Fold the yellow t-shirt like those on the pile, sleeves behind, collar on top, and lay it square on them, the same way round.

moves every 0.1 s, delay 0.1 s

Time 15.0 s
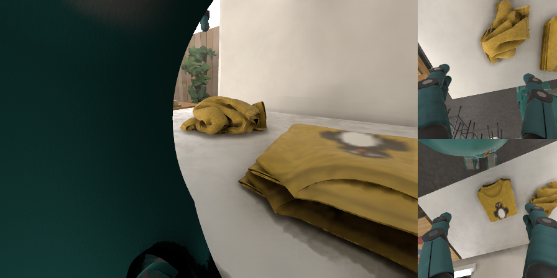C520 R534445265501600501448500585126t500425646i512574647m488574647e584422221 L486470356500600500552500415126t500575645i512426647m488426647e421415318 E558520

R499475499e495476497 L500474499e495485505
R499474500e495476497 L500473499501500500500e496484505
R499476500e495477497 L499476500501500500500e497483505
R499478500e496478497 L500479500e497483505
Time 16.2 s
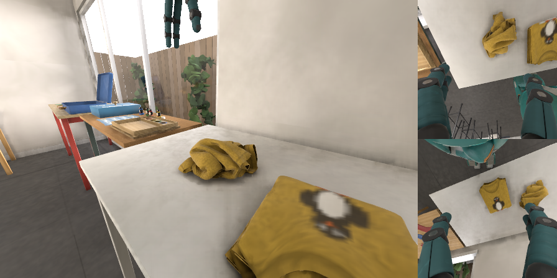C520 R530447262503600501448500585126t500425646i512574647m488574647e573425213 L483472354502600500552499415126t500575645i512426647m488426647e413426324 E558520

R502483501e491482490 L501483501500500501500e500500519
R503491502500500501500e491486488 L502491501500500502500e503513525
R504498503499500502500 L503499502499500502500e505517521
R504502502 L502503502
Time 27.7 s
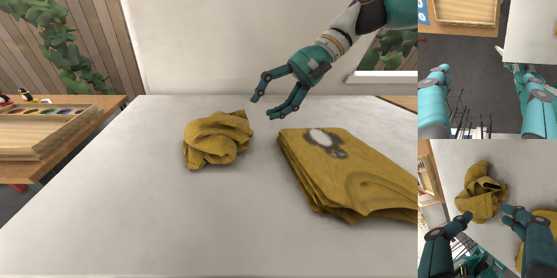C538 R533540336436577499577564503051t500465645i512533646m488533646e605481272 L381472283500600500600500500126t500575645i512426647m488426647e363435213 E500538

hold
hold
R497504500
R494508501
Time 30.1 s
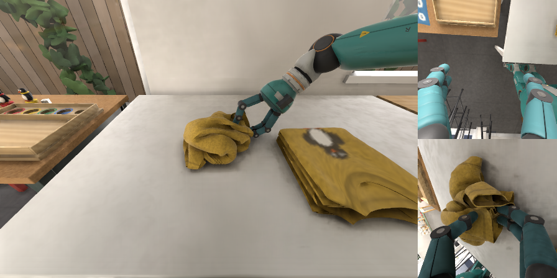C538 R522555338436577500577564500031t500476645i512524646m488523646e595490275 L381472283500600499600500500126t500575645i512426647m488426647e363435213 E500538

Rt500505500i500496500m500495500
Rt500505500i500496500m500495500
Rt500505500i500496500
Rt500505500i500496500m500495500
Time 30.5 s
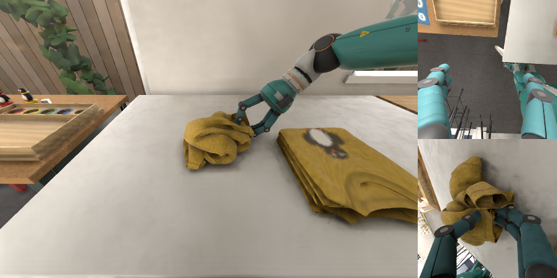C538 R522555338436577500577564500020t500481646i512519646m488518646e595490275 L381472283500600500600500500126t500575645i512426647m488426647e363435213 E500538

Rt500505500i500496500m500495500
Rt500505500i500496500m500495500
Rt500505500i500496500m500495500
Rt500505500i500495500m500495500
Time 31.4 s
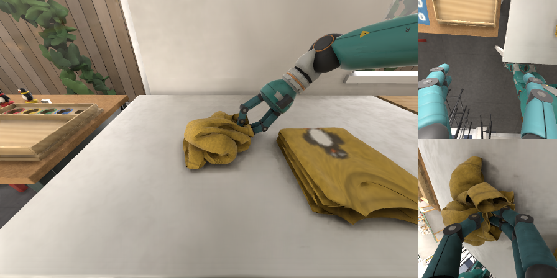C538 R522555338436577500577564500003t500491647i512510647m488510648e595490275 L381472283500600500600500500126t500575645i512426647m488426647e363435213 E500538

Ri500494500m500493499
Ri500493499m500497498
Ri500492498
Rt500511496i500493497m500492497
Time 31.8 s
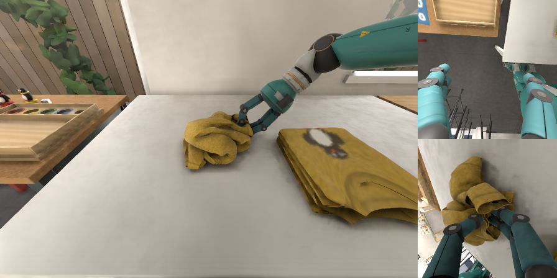C538 R522555338436577500577564500002t500489647i512506648m488509648e595490275 L381472283500600500600500500126t500575645i512426647m488426647e363435213 E500538

Rt500520490i500487493m500484493
Rt500528484i500481489m500477489
Rt500529482i500479488m500476488
Rt500528483i500480489
hold
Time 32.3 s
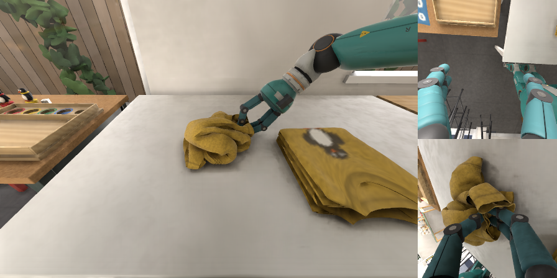C538 R522555338436577500577564500000t500491646i512505647m488507647e595490275 L381472283500600500600500500126t500575645i512426647m488426647e363435213 E500538

Rm500478489
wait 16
R499494500
R498486500
R497478500
R495473499
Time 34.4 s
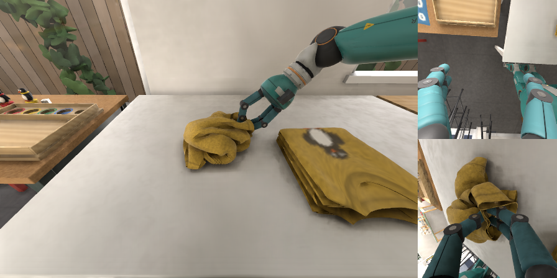C538 R521550337436577500577564500000t500491646i512505647m488506647e597487275 L381472283500600500600500500126t500575645i512426647m488426647e363435213 E500538

R494470499
R494470498499500501500
R493471498
R492471498500500502500
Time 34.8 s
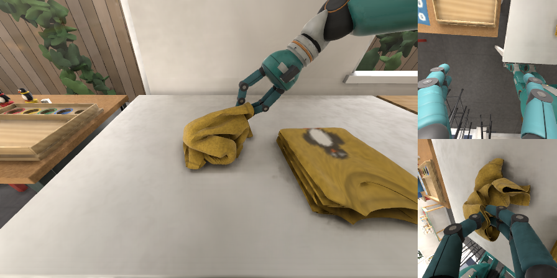C538 R518537337435576500576565499000t500492646i512505647m488506647e599481276 L381472283500600499600500500126t500575645i512426647m488426647e363435213 E500538

R491471499500500502500
R490472499500500502500
R489471499500499503500
R489472499
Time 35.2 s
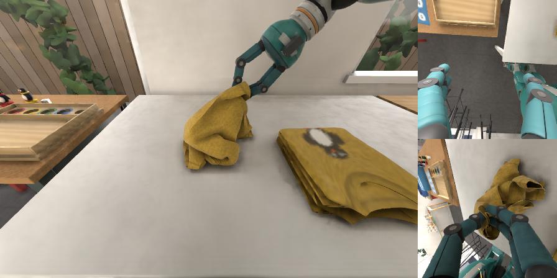C538 R514525336433574500574567500000t500492646i512505647m488505647e599476277 L381472283500600499600500500126t500575645i512426647m488426647e363435213 E500538

R488473499499500502500
R487473498500500503500
R486473498500500503500
R486475499500500502500e496486504
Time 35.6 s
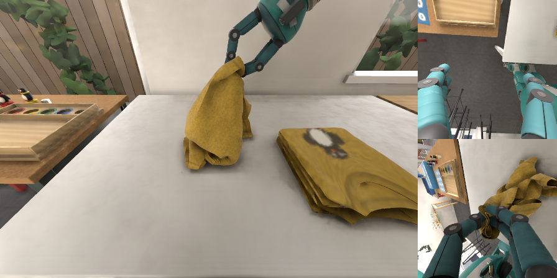C538 R509514335431572500572569500000t500492646i512505647m488505647e598472278 L381472283500600499600500500126t500575645i512426647m488426647e363435213 E500538

R487480499500500502500
R491486499
R495492500
hold
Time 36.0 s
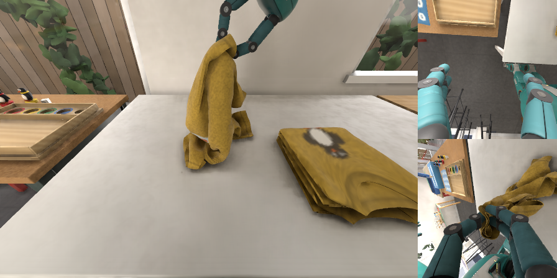C538 R504506335429571500571571500000t500492646i512505647m488505647e596467279 L381472283500600500600500500126t500575645i512426647m488426647e363434213 E500538

hold
hold
hold
hold
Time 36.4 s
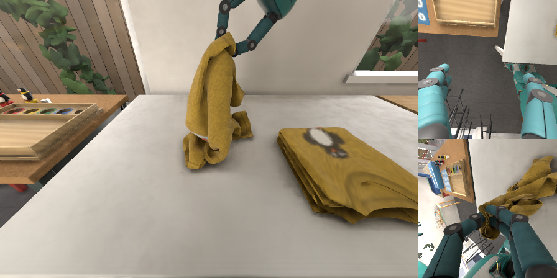C538 R504506335429571500571571500000t500492646i512505647m488505647e596467280 L381472283500600500600500500126t500575645i512426647m488426647e363434213 E500538

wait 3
R498491499501500501500
R495480499501501502500
R492467499502501503500
R489461499502501504500
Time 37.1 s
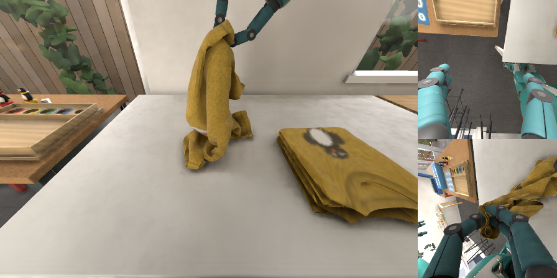C538 R502498335427569502569573501000t500492646i512505646m488505647e596464279 L381472283500600500600500500126t500575645i512426647m488426647e363434213 E500538

R488456498503501504500
R489456498503501504500
R490456498503501504500
R490455498502502504500
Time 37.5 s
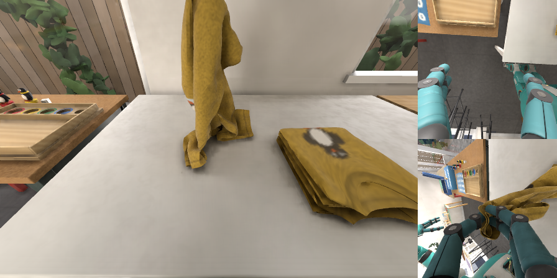C538 R498479334424564506564576503000t500492646i512505646m488505647e595457280 L381472283500600499600500500126t500575645i512426647m488426647e363434213 E500538

R491455498502502504500
R492455498503501504500
R493456498503501504500
R493455498503501505500e495479498
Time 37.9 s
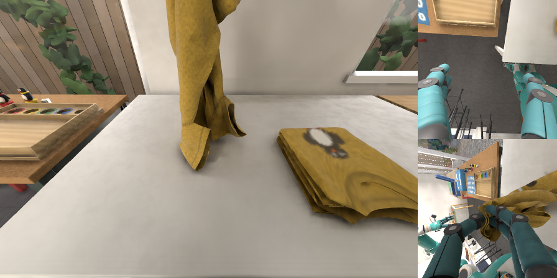C538 R494460333420559510560580505000t500492646i512505646m488505647e593449280 L381472283500600499600500500126t500575645i512426647m488426647e363434213 E500538

R493455497503502505500e496478497
R494455497502503504500
R495456497501505505500
R495454497502505505500
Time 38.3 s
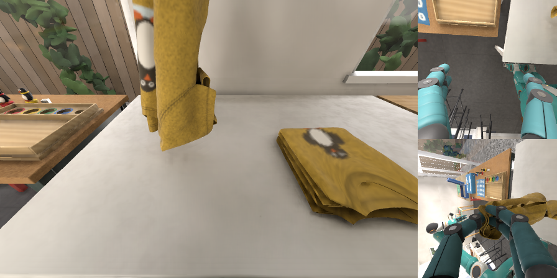C538 R491440332417554515555584505000t500492646i512505646m488505647e591440278 L381472283500600499600500500126t500575645i512426647m488426647e363434213 E500538

R496454497502505505500
R495455497502505505500
R495456497502506506500
R496455497502506506500
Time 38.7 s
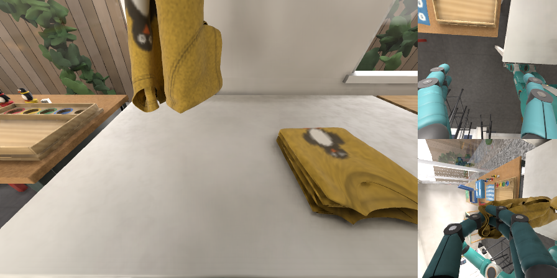C538 R489420331415546524548587503000t500492646i512505646m488505647e589432276 L381472283500600499600500500126t500575645i512426647m488426647e363434213 E500538

R497455497501505505500
R497455496501505505500
R497455497502506505500
R498456497502506505500
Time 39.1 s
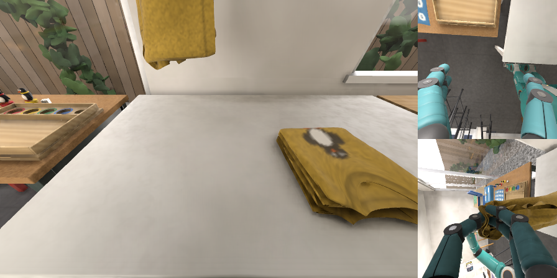C538 R488401329414540531542591501000t500492646i512505646m488505647e585423274 L381472283500600499600500500126t500575645i512426647m488426647e363434213 E500538

R498464497501504504500
R499474498501503503500
R500487499
R500496500
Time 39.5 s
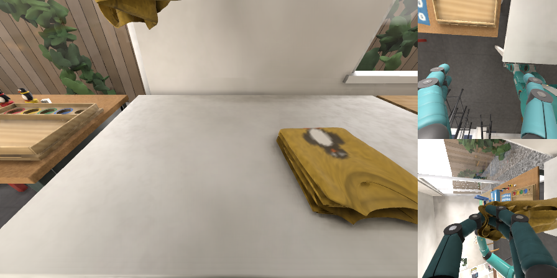C538 R487389328414536536538592501000t500492646i512505646m488505647e582418272 L381472283500600499600500500126t500575645i512426647m488426647e363434213 E500538

hold
hold
hold
hold
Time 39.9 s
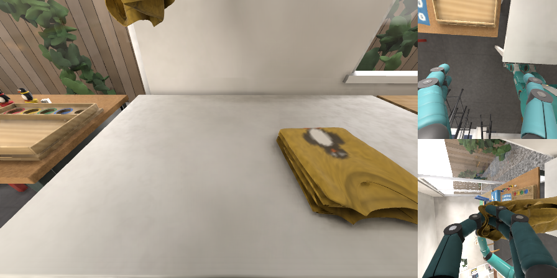C538 R487389328414536536538592501000t500492646i512505646m488505647e581418272 L381472283500600499600500500126t500575645i512426647m488426647e363434213 E500538

E500497
E502479
E504449
E507415
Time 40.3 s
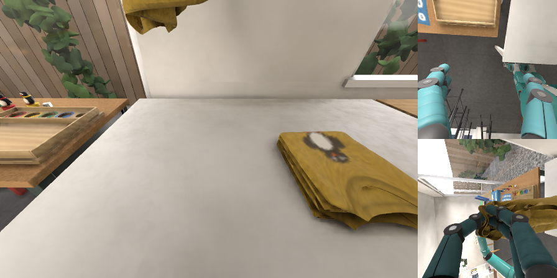C533 R488391328414535537538592501000t500492646i512505646m488505647e582419271 L382474283500600499600500499126t500575645i512426647m488426647e363436213 E500534

E508392
E509386
E508401
E506432
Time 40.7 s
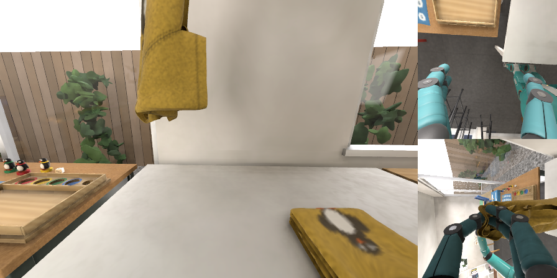C507 R492401327416535540538592499000t500492646i512505646m488505647e583430266 L384485286500600499600500495126t500575645i512426647m488426647e362447218 E502507

hold
hold
hold
hold
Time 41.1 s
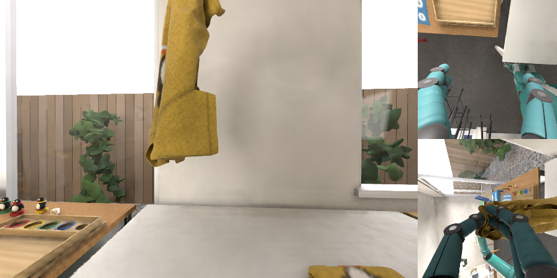C500 R493404328416535541538592499000t500492646i512505646m488505647e584433266 L385487288500600499600500494126t500575645i512426647m488426647e362449220 E503500

hold
hold
hold
hold
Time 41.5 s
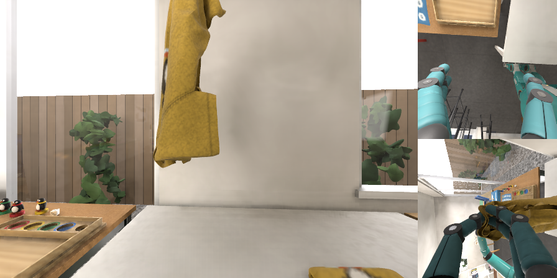C500 R493404328416535541538592499000t500492646i512505646m488505647e584433266 L385487288500600499600500494126t500575645i512426647m488426647e362450220 E503500

hold
hold
hold
hold
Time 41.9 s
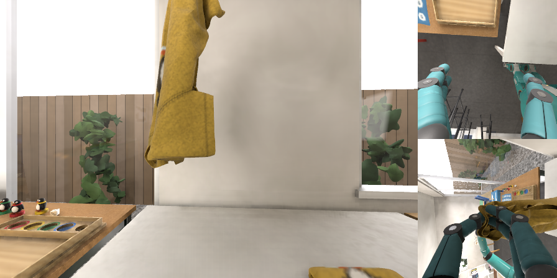C500 R493404328416535541538592499000t500492646i512505646m488505647e584433266 L385487288500600499600500494126t500575645i512426647m488426647e362450220 E503500

hold
hold
hold
hold
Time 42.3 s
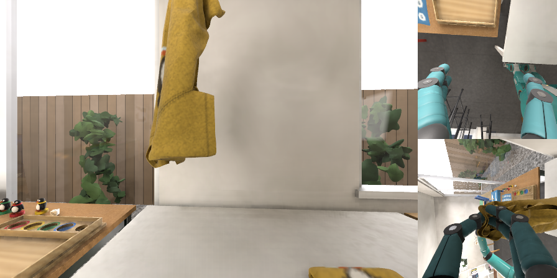C500 R493404328416535541538592499000t500492646i512505646m488505647e584433266 L385487288500600499600500494126t500575645i512426647m488426647e362450220 E503500

hold
hold
hold
hold
hold
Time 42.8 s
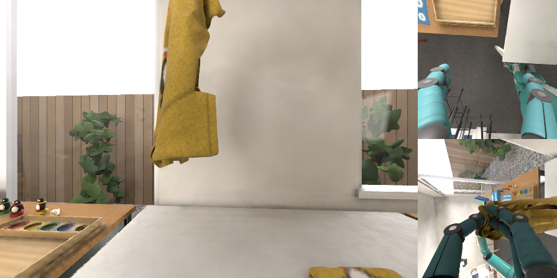C500 R493404328416535541538592499000t500492646i512505646m488505647e584433266 L385487288500600499600500494126t500575645i512426647m488426647e362450220 E503500

hold
hold
hold
hold
hold
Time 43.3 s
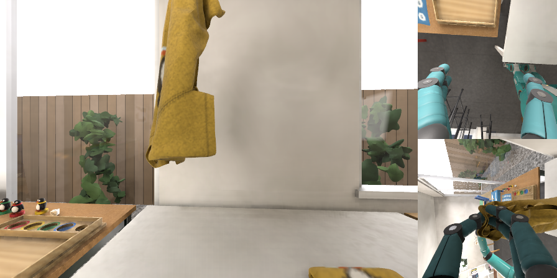C500 R493404328416535541538592499000t500492646i512505646m488505647e584433266 L385487288500600499600500494126t500575645i512426647m488426647e362450220 E503500

hold
hold
hold
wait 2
R501501503502499498500
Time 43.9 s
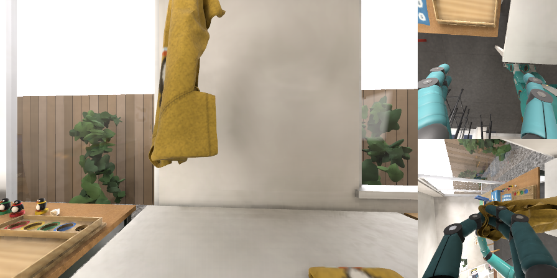C500 R493404328416535541538592499000t500492646i512505646m488505647e584433266 L385487288500600499600500494126t500575645i512426647m488426647e362450220 E503500

R501503506505498495500
R501506509509497492500
R502508511511497490500
R503510512512497489500
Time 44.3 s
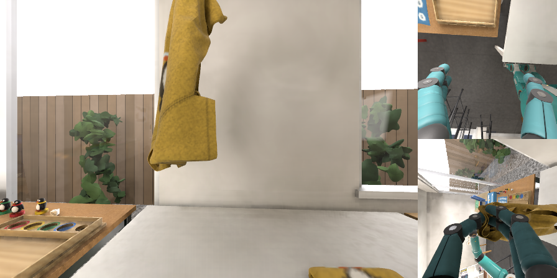C500 R494407332419540542548587511000t500492646i512505646m488505647e581433267 L385488288500600499600500494126t500575645i512426647m488426647e362450220 E503500

R502509513512496489500
R502509513512496489500
R502509513512497489500
R502510513512497488500
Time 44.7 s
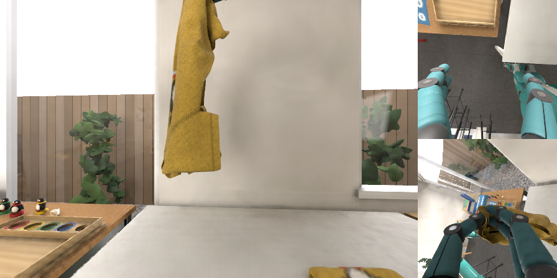C500 R495411337423545546561574528000t500492646i512505646m488505647e578433268 L385488288500600499600500494126t500575645i512426647m488426647e362450220 E503500

R502510513512497488500
R502510513512496489500
R502509513512496489500
R502510513512496489500
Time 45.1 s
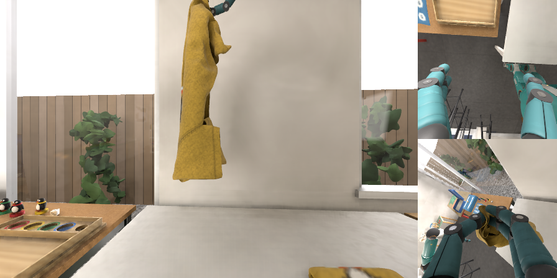C500 R496415343429550550570556544000t500492646i512505646m488505647e575433269 L385487288500600499600500494126t500575645i512426647m488426647e362450220 E503500

R502510513513497489500
R502510513513497489500
R502510512512496488500
R502510513512496488500
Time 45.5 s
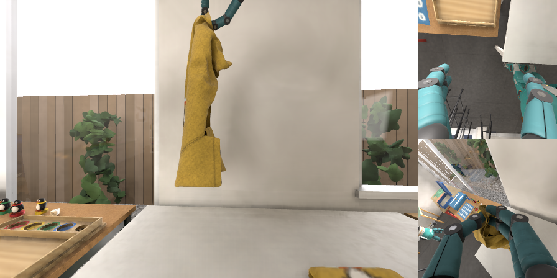C500 R497420349435551556575534557000t500492646i512505646m488505647e574434270 L385487288500600499600500494126t500575645i512426647m488426647e362450220 E503500

R502511513512497489500
R502511513512497489500
R502510514512497489500
R502511514512496488500
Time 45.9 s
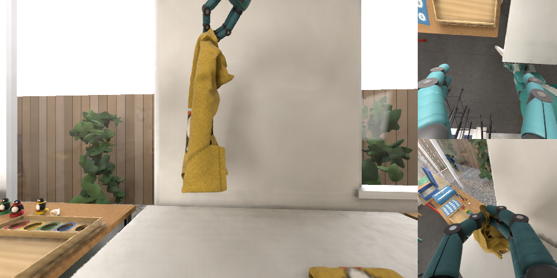C500 R498424355441552562576510564000t500492646i512505646m488505647e573436272 L385487288500600499600500494126t500575645i512426647m488426647e362450220 E503500

R502511513511497488500
R502511513511498487500
R501510513510498487500
R501510513510498487500
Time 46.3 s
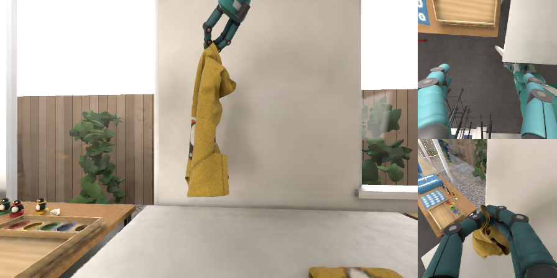C500 R499429361448552568573485567000t500492646i512505646m488505647e572437273 L385487288500600499600500494126t500575645i512426647m488426647e362450220 E503500

R501511513510498486500
R502511513510499486500
R502511514510499486500
R501511514510498486500
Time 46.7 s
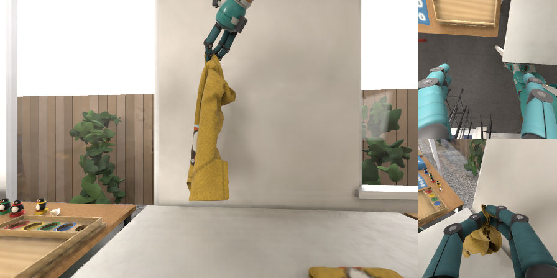C500 R500434367457551575565460565000t500493646i512505646m488505647e570438274 L385487288500600499600500494126t500575645i512426647m488426647e362450220 E503500

R501512514510498486500
R502512514510499486500
R502512514510499487500
R501512513510498487500
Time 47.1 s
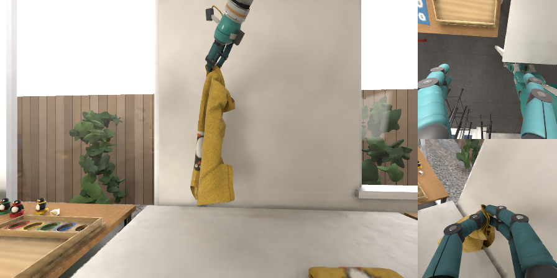C500 R501439373466548581553439558000t500493646i512505646m488505647e568440275 L385487288500600499600500494126t500575645i512426647m488426647e362450220 E503500

R501512514510498486500
R501512514510498486500e494500502
R502513514509499486500e495502501
R502512514510499486500
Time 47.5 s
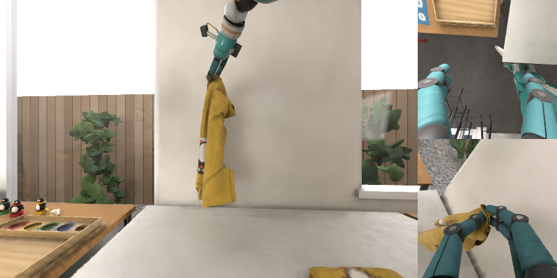C500 R502444380473542587537421550000t500493646i512505646m488504647e566441276 L385488288500600500600500494126t500575645i512426647m488426647e362450220 E503500

R502513515510498486500
R501513515510498486500t500526485
R501512514509499487500
R501510511508499490500
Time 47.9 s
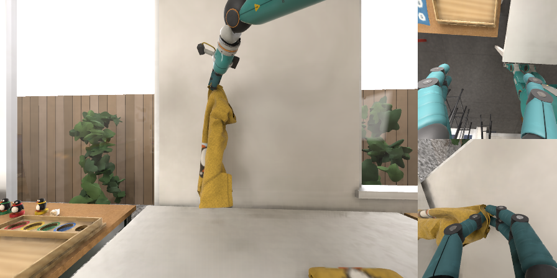C500 R502450386479534592518409538000t500493645i512505647m488504647e563444277 L385488288500600499600500494126t500575645i512426647m488426647e362450220 E503500

R501507507506499492500
R501504503
R500501501
hold
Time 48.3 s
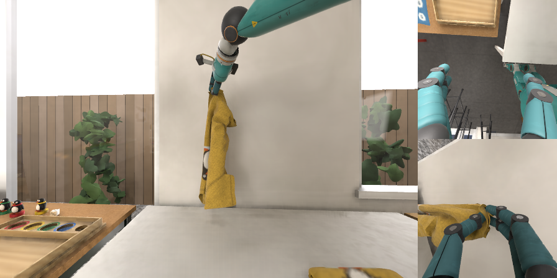C500 R503452388481531593511406533000t500493645i512505647m488504647e563445278 L385488288500600499600500494126t500575645i512426647m488426647e362450220 E503500

hold
hold
hold
E500504
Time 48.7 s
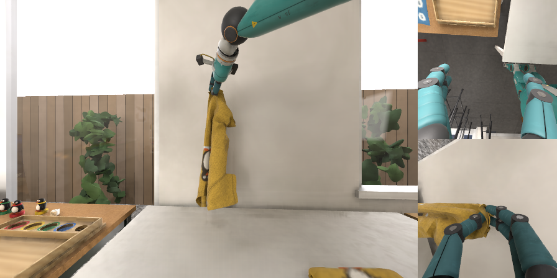C500 R503452388481531593511407534000t500493645i512505647m488504647e563445278 L385488288500600499600500494126t500575645i512426647m488426647e362450220 E503500

E500522
E500545
E500560
E500553
